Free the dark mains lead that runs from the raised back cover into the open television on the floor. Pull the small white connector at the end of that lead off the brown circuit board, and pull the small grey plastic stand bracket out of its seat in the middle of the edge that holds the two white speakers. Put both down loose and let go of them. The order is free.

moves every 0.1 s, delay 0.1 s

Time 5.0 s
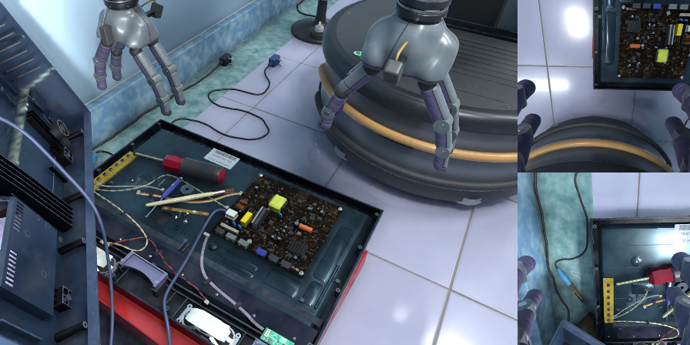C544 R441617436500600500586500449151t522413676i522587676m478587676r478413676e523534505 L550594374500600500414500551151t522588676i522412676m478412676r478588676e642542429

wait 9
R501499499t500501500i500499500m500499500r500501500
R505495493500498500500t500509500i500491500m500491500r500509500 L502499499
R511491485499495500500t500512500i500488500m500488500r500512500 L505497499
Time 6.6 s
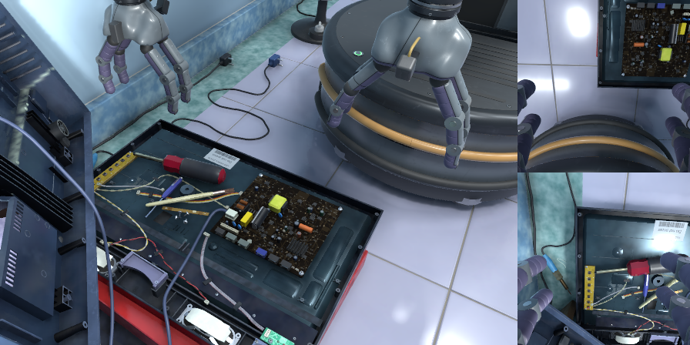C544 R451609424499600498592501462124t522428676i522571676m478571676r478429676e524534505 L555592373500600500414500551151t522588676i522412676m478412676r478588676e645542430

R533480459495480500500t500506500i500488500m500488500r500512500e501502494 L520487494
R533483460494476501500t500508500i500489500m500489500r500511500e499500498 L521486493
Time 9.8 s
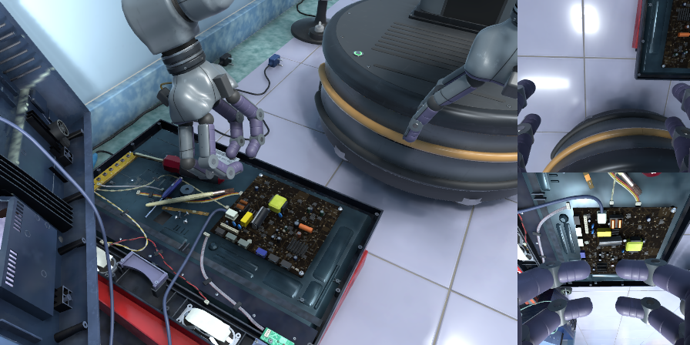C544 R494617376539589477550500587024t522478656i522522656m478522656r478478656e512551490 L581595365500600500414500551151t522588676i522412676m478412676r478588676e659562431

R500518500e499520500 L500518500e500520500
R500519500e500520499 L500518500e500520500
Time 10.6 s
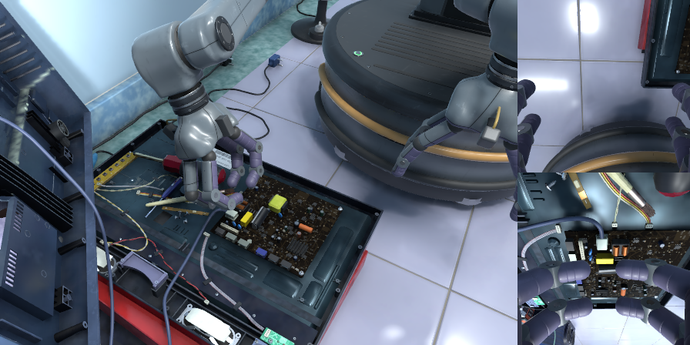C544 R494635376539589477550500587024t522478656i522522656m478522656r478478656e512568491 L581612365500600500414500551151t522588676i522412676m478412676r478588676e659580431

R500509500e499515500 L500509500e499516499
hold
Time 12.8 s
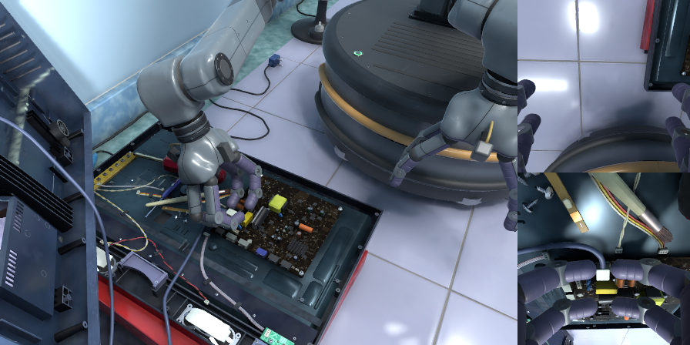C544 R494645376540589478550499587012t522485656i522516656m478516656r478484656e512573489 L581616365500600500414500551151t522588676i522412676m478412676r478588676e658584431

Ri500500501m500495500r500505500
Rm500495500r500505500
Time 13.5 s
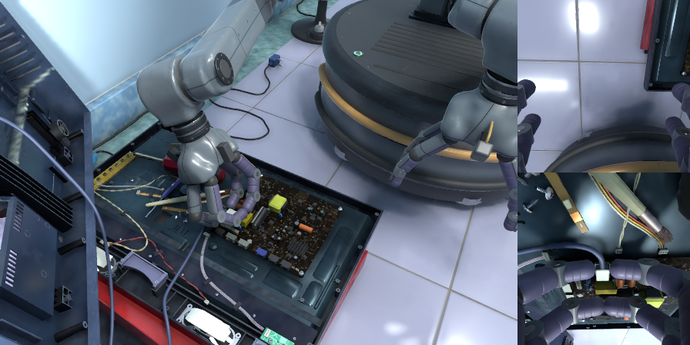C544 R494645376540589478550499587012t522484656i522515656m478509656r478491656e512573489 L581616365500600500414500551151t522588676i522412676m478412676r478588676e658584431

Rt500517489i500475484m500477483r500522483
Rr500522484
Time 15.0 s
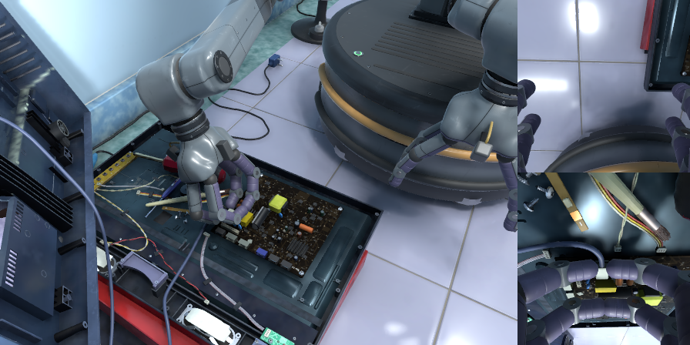C544 R494644376540589478550499587007t522486657i522512657m478507655r478494654e512573489 L581616365500600500414500551151t522588676i522412676m478412676r478588676e658584431

R500493499t500520485i500472477m500474480r500525481
R500491499
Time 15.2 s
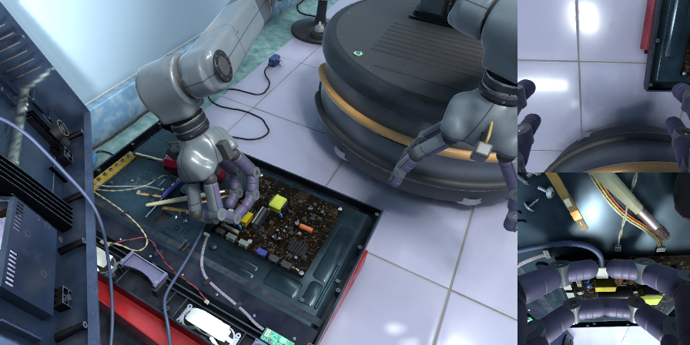C544 R494644376540589478550499587007t522486657i522512657m478507654r478494654e512573489 L581616365500600500414500551151t522588676i522412676m478412676r478588676e658584431

R500493500t500520486i500471479m500474482r500525483
R500498501t500517489i500476483m500479486r500521487
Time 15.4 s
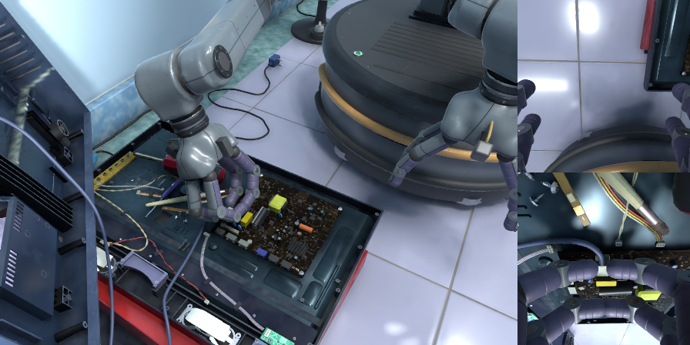C544 R494642376540589478550500587007t522486657i522512657m478507654r478494654e511572489 L581616365500600500414500551151t522588676i522412676m478412676r478588676e659583431

R500498501t500514492i500481488m500483491r500516491
R500497500t499511493i500484490m500486492r500513493
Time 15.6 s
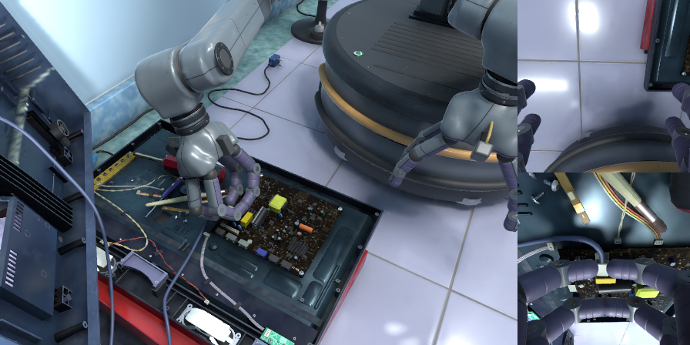C544 R494641376540589478550499587007t523486657i522512657m478506655r478494655e511572490 L581616365500600500414500551151t522588676i522412676m478412676r478588676e659584431

hold
hold
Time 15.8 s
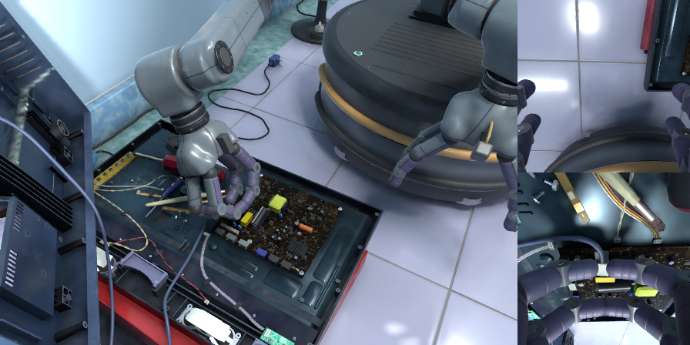C544 R494641376540589478550499587007t522486657i522512657m478507656r478494655e511572490 L581616365500600500414500551151t522588676i522412676m478412676r478588676e659584431

hold
R497497494t500510493i500486491m500488493r500512493
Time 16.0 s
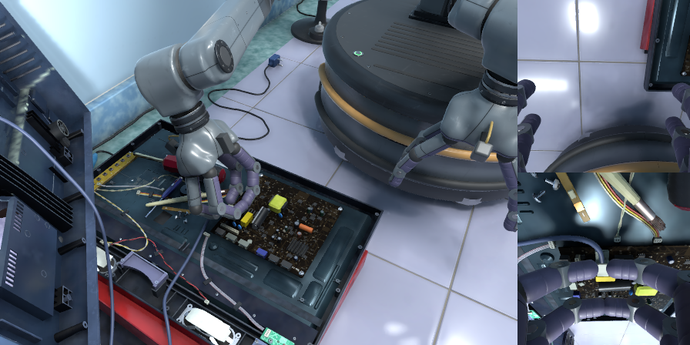C544 R494641376540589478550499587007t522486657i522512657m478507656r478493655e511572490 L581616365500600500414500551151t522588676i522412676m478412676r478588676e659584431

R494494487t501509494i500487492m500490494r500510494
R492494479t501508495i500489493m500491495r500509495
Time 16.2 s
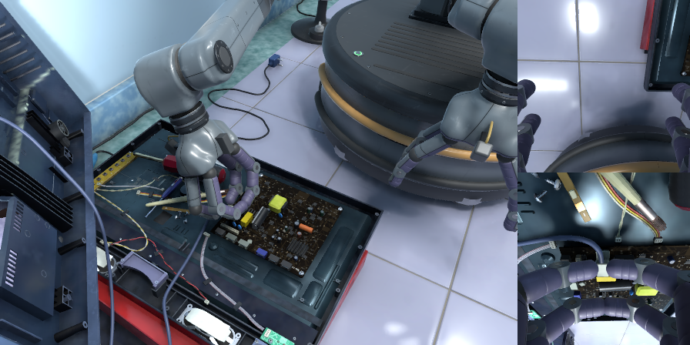C544 R493640374540589478550499587007t522486657i522512657m478507656r478493655e510572487 L581616365500600500414500551151t522588676i522412676m478412676r478588676e659584431

R491496473r500508496e497499470
R490499469t500507495i500490494m500492495
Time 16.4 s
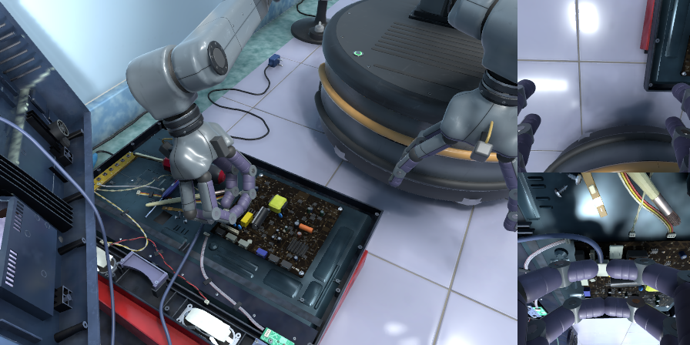C544 R492639369540589478550499587007t522486657i522512657m478507656r478493655e509571480 L581616365500600500414500551151t522588676i522412676m478412676r478588676e658584431

R490502468r500507496
R491504470r500508496
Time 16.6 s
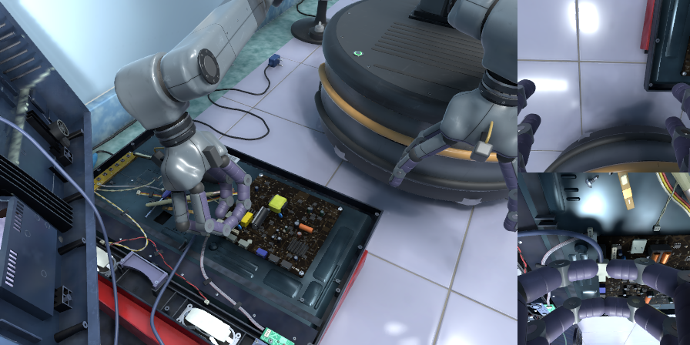C544 R489639362540589478550499587007t523486657i522512657m478507656r478493656e508570472 L581616365500600500414500551151t522588676i522412676m478412676r478588676e658584431

R493507474t500508495i500489493m500490495r500509495
R495511483t500509494i500488492m500489493r500510494
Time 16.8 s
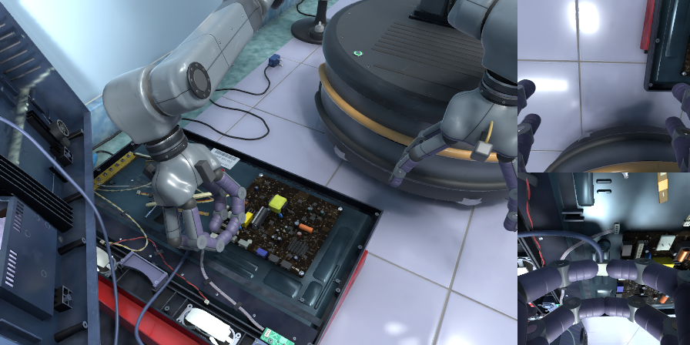C544 R488640355540589478549499587007t522486657i522512657m478507656r478493656e508569465 L581616365500600500414500551151t522588676i522412676m478412676r478588676e658584431

R497513490499500501500t500510494i500486492m500488493r500511494
R498511495i500485491m500487492r500512493
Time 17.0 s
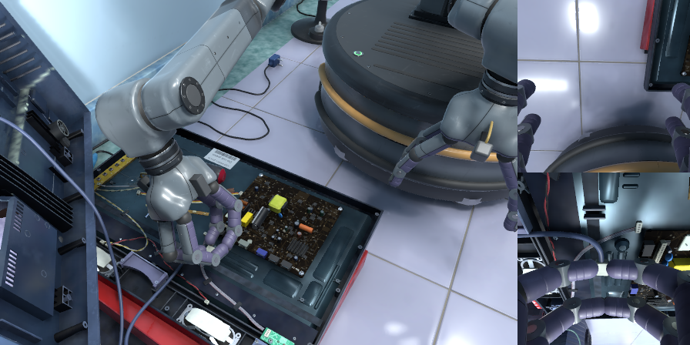C544 R487643352540589478549499587007t523486657i522512657m478507656r478493656e508568462 L581616365500600500414500551151t522588676i522412676m478412676r478588676e658584431

R499508497t500507495i500489493m500491495r500508495
R500505499t500506496i500491495m500493496r500506497
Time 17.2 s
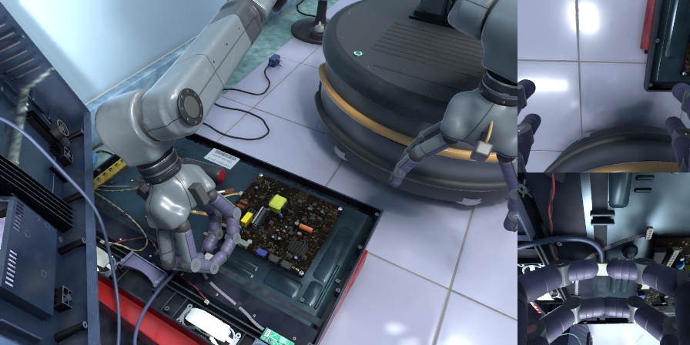C544 R486645351540589478549499587007t523486657i522512657m478507656r478493656e508568461 L581616365500600500414500551151t522588676i522412676m478412676r478588676e658584431

hold
Ri500489494m500492496r500508496
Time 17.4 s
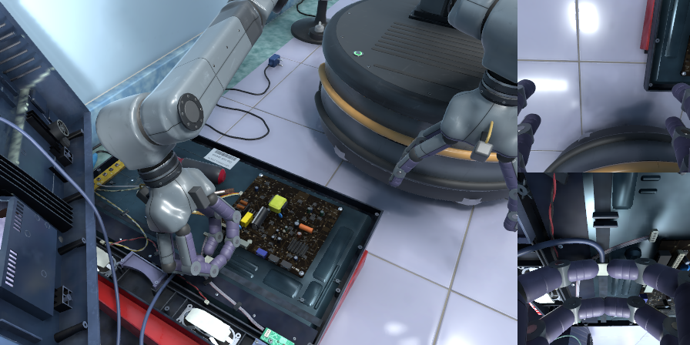C544 R486646351540589478549500587007t523486656i522513657m478507656r478493656e509568461 L581616365500600500414500551151t522588676i522412676m478412676r478588676e658584431

Rt500507496i500488492m500491494r500509495
Rt500506497i500490494m500492496r500508496
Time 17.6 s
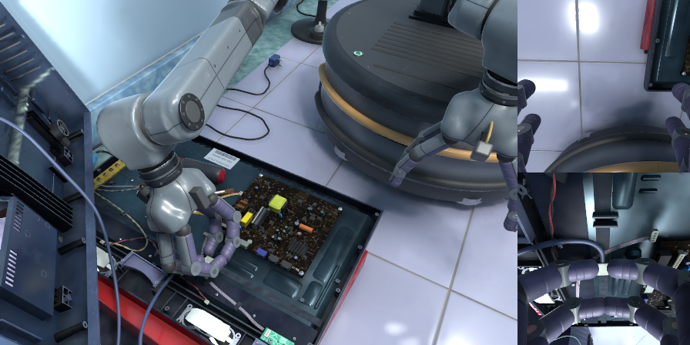C544 R486646351540589478549500587007t523486656i522513657m478507656r478493656e509568461 L581616365500600500414500551151t522588676i522412676m478412676r478588676e658584431

Rt500502499i500497498m500497499r500503499
R500502500t500499500i500501500m500501500r500499500
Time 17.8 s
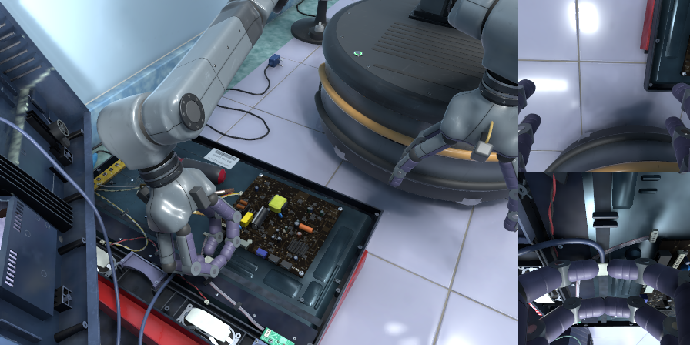C544 R486646351540589478549500587007t523486656i522513657m478507656r478493656e509568461 L581616365500600500414500551151t522588676i522412676m478412676r478588676e658584431

Rt500497500i500502500m500502500r500498500
R500502500t500496500i500504500m500503499r500497499
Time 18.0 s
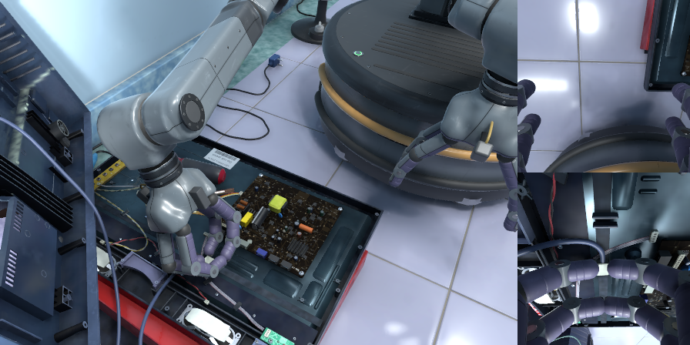C544 R486646351540589478549500587008t523487656i522514657m478508657r478492656e509568461 L581616365500600500414500551151t522588676i522412676m478412676r478588676e658584431

Rt500495500i500505500m500504499r500496499
Rt500492500i500511500m500513500r500487500
